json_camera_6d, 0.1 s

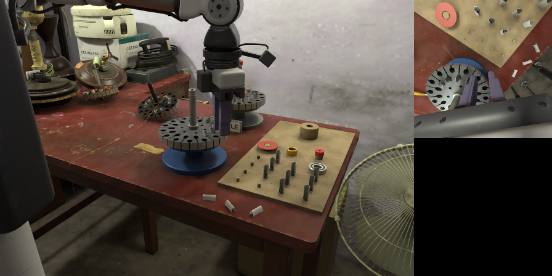R 29 -23 667, 1 91 41, 29 39 -87, 22. Base. Camera 354, -1 -91 -41
{"arm": {"position": [0.029, -0.023, 0.667], "rotation": [0.956, -0.130, 0.262, 0.292, 0.393, -0.872], "gripper": 0.022}, "base": [0.000, 0.000, 0.000]}

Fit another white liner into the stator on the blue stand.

{"arm": {"position": [0.070, -0.005, 0.653], "rotation": [0.996, 0.026, -0.088, -0.091, 0.413, -0.906], "gripper": 0.022}, "base": [0.000, 0.000, 0.000]}
